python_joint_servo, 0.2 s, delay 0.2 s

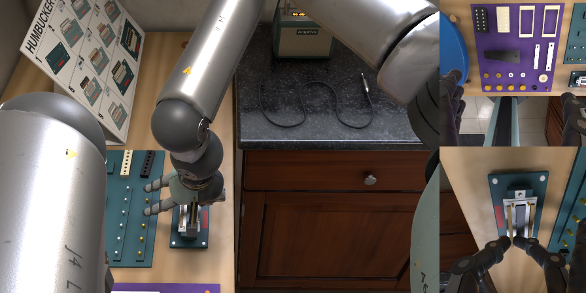R joints 105 51 -127 127 -79 -18 158, 408 -346 43, 8 -30 -95, 99 12 5, 1, tips 0 -11 145, 23 91 139, 0 7 147, -23 92 138. L joints 130 4 -116 97 -62 37 -86, 485 -28 256, 0 0 -100, 0 -100 0, 126, tips 0 76 145, 23 -74 147, 0 -74 147, -23 -74 147. Torso joints 718. Base. Camera 311 150 769, 7 -66 -75, -100 -10 0
right.servo_j([1.825, 0.895, -2.223, 2.211, -1.381, -0.309, 2.750])
right.gripper.move(0.001)
right.move_thumb(0.000, -0.011, 0.145)
right.move_index(0.023, 0.091, 0.139)
right.move_middle(0.000, 0.007, 0.147)
right.move_ring(-0.023, 0.092, 0.138)
left.servo_j([2.270, 0.064, -2.026, 1.700, -1.078, 0.641, -1.507])
left.gripper.move(0.126)
left.move_thumb(0.000, 0.076, 0.145)
left.move_index(0.023, -0.074, 0.147)
left.move_middle(0.000, -0.074, 0.147)
left.move_ring(-0.023, -0.074, 0.147)
torso.move(0.718)
base.move(0.000, 0.000, 0.000)

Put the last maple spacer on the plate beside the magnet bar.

right.servo_j([1.825, 0.890, -2.220, 2.216, -1.384, -0.306, 2.760])
right.gripper.move(0.003)
right.move_thumb(0.000, -0.012, 0.145)
right.move_index(0.023, 0.092, 0.139)
right.move_middle(0.000, 0.008, 0.147)
right.move_ring(-0.023, 0.093, 0.138)
